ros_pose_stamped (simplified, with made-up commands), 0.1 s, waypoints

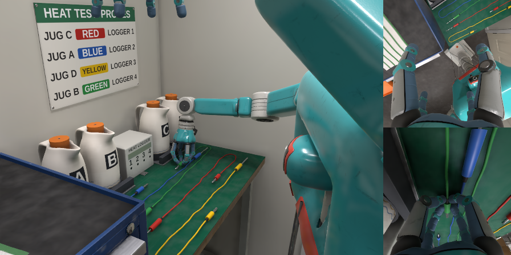R 463 -556 14, 6 23 -97, -52 84 17, 15, tips 0 -11 122, 12 0 123, 0 17 124, -17 0 124. L 416 -36 543, 0 0 -100, 0 -100 0, 126, tips 0 73 123, 73 0 123, 0 -73 123, -73 0 123. Base. Camera 230 468 532, 18 -92 -34, -98 -19 0
right_pose: {position: {x: 0.4628, y: -0.5564, z: 0.0140}, orientation: {x: -0.265, y: 0.957, z: 0.104, w: 0.059}}
right_gripper: {position: 0.0152}
right_thumb: {thumb_x: 0.0000, thumb_y: -0.0114, thumb_z: 0.1225}
right_index: {index_x: 0.0122, index_y: 0.0000, index_z: 0.1227}
right_middle: {middle_x: 0.0000, middle_y: 0.0171, middle_z: 0.1236}
right_ring: {ring_x: -0.0167, ring_y: 0.0000, ring_z: 0.1235}
left_pose: {position: {x: 0.4162, y: -0.0360, z: 0.5430}, orientation: {x: 1.000, y: 0.000, z: 0.000, w: 0.002}}
left_gripper: {position: 0.1261}
left_thumb: {thumb_x: 0.0000, thumb_y: 0.0727, thumb_z: 0.1231}
left_index: {index_x: 0.0728, index_y: 0.0000, index_z: 0.1231}
left_middle: {middle_x: 0.0000, middle_y: -0.0728, middle_z: 0.1231}
left_ring: {ring_x: -0.0728, ring_y: 0.0000, ring_z: 0.1231}
base: {forward: 0.0000, left: 0.0000, turn_left: 0.000}

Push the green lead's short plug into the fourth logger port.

right_pose: {position: {x: 0.4620, y: -0.5549, z: 0.0083}, orientation: {x: -0.269, y: 0.956, z: 0.105, w: 0.055}}
right_gripper: {position: 0.0000}
right_thumb: {thumb_x: 0.0000, thumb_y: -0.0103, thumb_z: 0.1214}
right_index: {index_x: 0.0083, index_y: 0.0000, index_z: 0.1201}
right_middle: {middle_x: 0.0000, middle_y: 0.0076, middle_z: 0.1203}
right_ring: {ring_x: -0.0071, ring_y: 0.0000, ring_z: 0.1201}
left_pose: {position: {x: 0.4171, y: -0.0367, z: 0.5428}, orientation: {x: 1.000, y: 0.000, z: 0.000, w: 0.001}}
base: {forward: -0.0006, left: 0.0000, turn_left: 0.000}
